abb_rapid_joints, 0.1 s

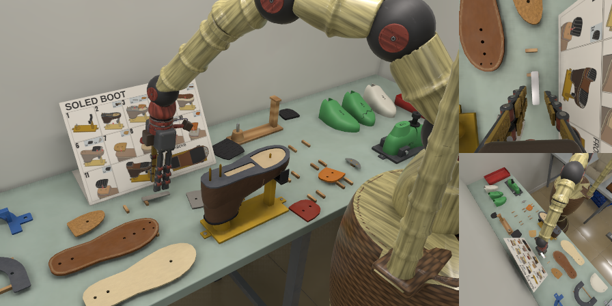R joints -24 41 32 66 10 38 -70, 657 319 64, 1 13 -99, 100 -6 1, 36. Torso joints 295. Base. Camera -251 759 835, 66 -50 -56, -60 -80 2
MoveAbsJ [-24.4,40.7,31.6,66.0,10.3,38.0,-70.1], vmax, fine, tool0;
g_MoveTo 35.8;
Set_torso [295.4];
Set_base [0.0,0.0,0.0];

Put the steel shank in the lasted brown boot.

MoveAbsJ [-24.4,40.9,31.6,65.9,10.3,37.9,-70.1], vmax, fine, tool0;
Set_base [0.1,0.0,0.0];
